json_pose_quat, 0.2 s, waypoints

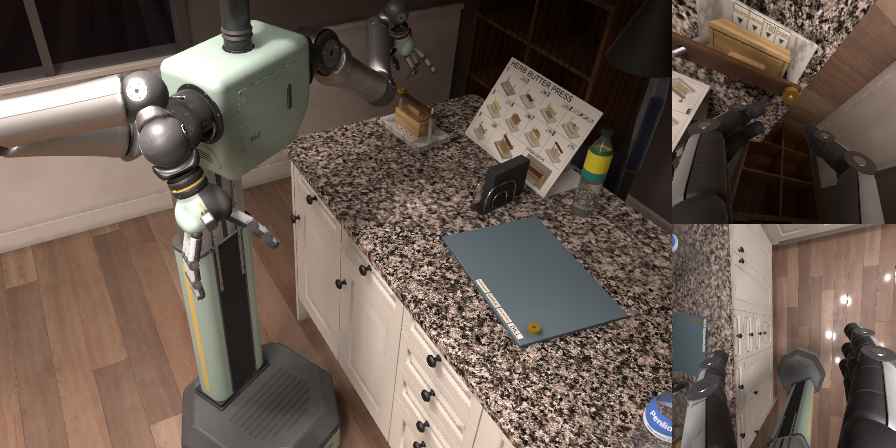R 379 -384 451, 43 8 -90, -38 -89 -26, 126, tips 0 -75 145, 23 74 147, 0 74 147, -23 74 147. L -14 852 219, 2 32 -95, -100 4 -1, 45, tips 0 32 145, 23 -30 147, 0 -31 147, -23 -102 129. Base. Camera 980 -928 1187, -45 63 -63, 81 59 1
{"right": {"position": [0.379, -0.384, 0.451], "rotation": [0.090, -0.949, 0.222, -0.204], "gripper": 0.126, "thumb": [0.000, -0.075, 0.145], "index": [0.023, 0.074, 0.147], "middle": [0.000, 0.074, 0.147], "ring": [-0.023, 0.074, 0.147]}, "left": {"position": [-0.014, 0.852, 0.219], "rotation": [0.120, -0.685, 0.710, 0.111], "gripper": 0.045, "thumb": [0.000, 0.032, 0.145], "index": [0.023, -0.030, 0.147], "middle": [0.000, -0.031, 0.147], "ring": [-0.023, -0.102, 0.129]}, "base": [0.000, 0.000, 0.000]}

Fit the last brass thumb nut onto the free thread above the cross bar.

{"right": {"position": [0.379, -0.384, 0.452], "rotation": [0.091, -0.949, 0.222, -0.204]}, "left": {"position": [0.021, 0.804, 0.229], "rotation": [0.245, -0.705, 0.651, 0.140]}, "base": [0.001, -0.001, 0.000]}
